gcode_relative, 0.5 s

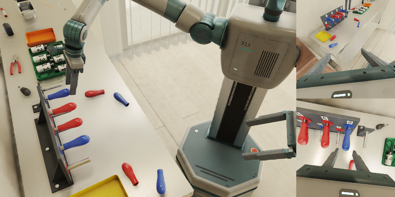R 497 -677 1001, 20 -18 -96, -63 -78 2, 58. L 511 43 1068, 8 -79 -61, -100 -10 -1, 128. Camera 1086 -49 1748, -64 -29 -72, -42 91 0

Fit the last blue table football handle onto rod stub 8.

T1 G91 G1 X-29.2 Y23.9 Z45.2
T2 G91 G1 X-0.3 Y-0.3 Z0.2
